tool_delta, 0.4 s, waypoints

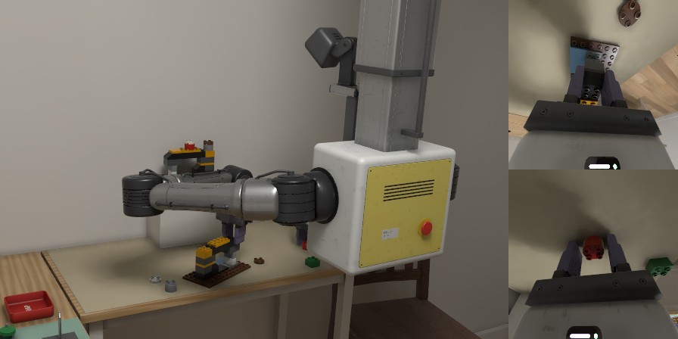R 204 715 1927, 0 100 0, 57 0 -82, 44. L -28 645 1758, 0 100 0, 82 0 -58, 30. Base. Camera 734, 1 24 97, 100 -5 0

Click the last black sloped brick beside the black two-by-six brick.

R500500501500500500460 L500500501500500500513 B500500500
